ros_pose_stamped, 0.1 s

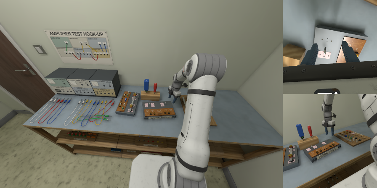R 607 -64 107, -1 1 -100, -91 -41 0, 56. Base. Camera 7 157 717, 73 6 -68, 9 -100 0
pose: {position: {x: 0.6068, y: -0.0637, z: 0.1070}, orientation: {x: -0.841, y: 0.541, z: 0.005, w: 0.003}}
gripper: {position: 0.0563}
base: {forward: 0.0000, left: 0.0000, turn_left: 0.000}

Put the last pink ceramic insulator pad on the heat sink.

pose: {position: {x: 0.6085, y: -0.1180, z: 0.1073}, orientation: {x: -0.893, y: 0.450, z: 0.004, w: 0.001}}
